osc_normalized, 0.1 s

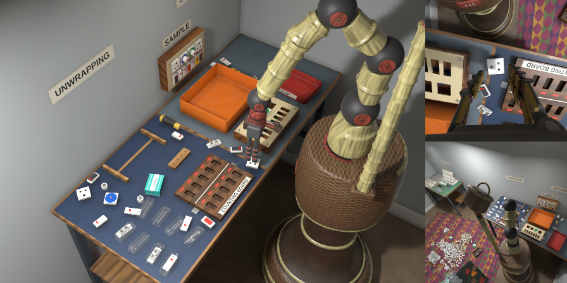R 372 48 91, 0 -1 -100, 10 99 -1, 56. Base. Camera 248 1228 1474, 16 -64 -75, -97 -24 0

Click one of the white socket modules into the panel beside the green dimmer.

[0.002, -0.002, -0.012, 0.001, 0.006, 0.009, 0.16, 0.000, 0.000, 0.000]
